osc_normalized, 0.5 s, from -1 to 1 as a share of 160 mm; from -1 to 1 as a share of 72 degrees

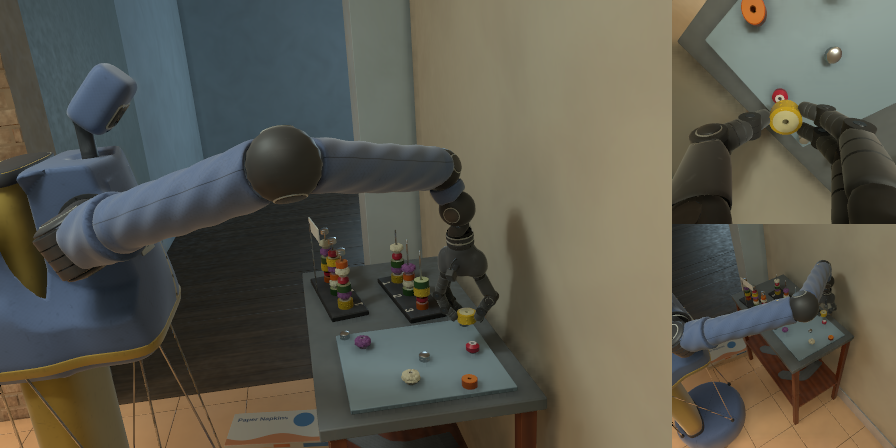R 902 -233 120, 9 10 -99, -78 63 -1, 33, tips 0 -28 177, 15 27 178, -15 28 178. Base. Camera 555 -1371 736, 5 95 -31, 99 -8 -9

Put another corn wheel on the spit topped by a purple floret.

[-0.131, 0.639, 0.397, -0.002, -0.001, -0.189, 0.76, 0.000, 0.000, 0.000, 0.000, 0.000, 0.000, 0.000, 0.000, 0.000, 0.000, 0.000, 0.000]
